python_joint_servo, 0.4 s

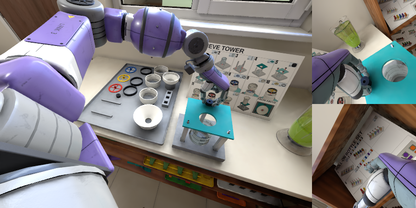R joints -38 16 4 130 66 41 43, 263 -315 94, 98 21 0, 21 -98 0, 96, tips 15 -12 123, 21 106 124, 4 106 125, -13 107 122. L joints 134 60 -113 106 105 -43 -17, 518 182 167, 0 0 -100, -57 82 0, 19, tips 16 -29 124, 24 -63 125, 6 -63 124, -10 -43 55. Torso joints 399. Base. Head 50 46. Camera 148 61 499, 45 53 -72, 76 -65 0
right.servo_j([-0.659, 0.273, 0.078, 2.266, 1.157, 0.715, 0.752])
right.gripper.move(0.096)
right.move_thumb(0.015, -0.012, 0.123)
right.move_index(0.021, 0.106, 0.124)
right.move_middle(0.004, 0.106, 0.125)
right.move_ring(-0.013, 0.107, 0.122)
left.servo_j([2.333, 1.052, -1.968, 1.845, 1.833, -0.751, -0.300])
left.gripper.move(0.019)
left.move_thumb(0.016, -0.029, 0.124)
left.move_index(0.024, -0.063, 0.125)
left.move_middle(0.006, -0.063, 0.124)
left.move_ring(-0.010, -0.043, 0.055)
torso.move(0.399)
base.move(0.000, 0.000, 0.000)
head.move(0.869, 0.809)

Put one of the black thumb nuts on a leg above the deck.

right.servo_j([-0.659, 0.273, 0.079, 2.268, 1.159, 0.713, 0.750])
left.servo_j([2.166, 0.862, -1.782, 1.438, 2.281, -1.238, -1.330])
left.gripper.move(0.004)
left.move_thumb(0.016, -0.039, 0.121)
left.move_index(0.023, -0.058, 0.124)
left.move_middle(0.006, -0.059, 0.123)
